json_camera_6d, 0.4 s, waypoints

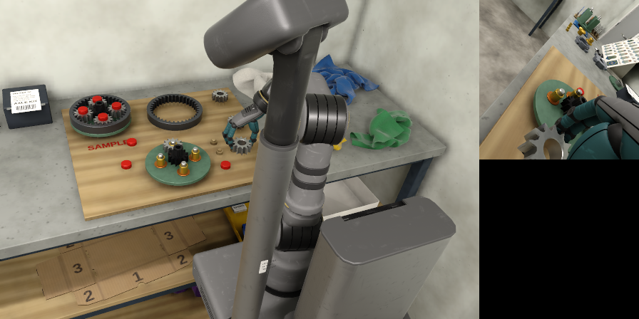R 3 -42 1167, -9 77 64, -98 5 -20, 36, tips 12 13 104, 20 62 106, 6 61 105. Base. Camera 814, 10 -77 -63
{"arm": {"position": [0.003, -0.042, 1.167], "rotation": [0.185, 0.640, -0.746, -0.979, 0.051, -0.200], "gripper": 0.036, "thumb": [0.012, 0.013, 0.104], "index": [0.020, 0.062, 0.106], "middle": [0.006, 0.061, 0.105]}, "base": [0.000, 0.000, 0.000]}

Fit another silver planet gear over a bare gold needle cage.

{"arm": {"position": [-0.105, -0.036, 1.131], "rotation": [0.234, 0.635, -0.737, -0.968, 0.078, -0.240], "gripper": 0.021, "thumb": [0.014, 0.036, 0.099], "index": [0.019, 0.050, 0.103], "middle": [0.005, 0.051, 0.102]}, "base": [0.000, 0.000, 0.000]}
